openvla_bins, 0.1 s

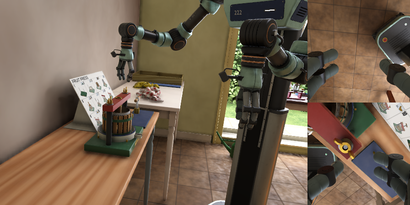R -146 -126 1156, -8 96 25, -64 -24 73, 41, tips 0 -29 145, 12 28 146, -12 29 147. L 252 47 642, -7 97 25, 11 -24 96, 56, tips 0 38 145, 12 -36 147, -12 -36 147. Base. Camera 1228, 7 -97 -25

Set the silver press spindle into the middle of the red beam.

127 129 143 128 120 126 82 128 128 128 128 128 128 128 128 128 128 128 128 128 128 128 115 128 128 128 128 128 128 128 128 128 128 128 128
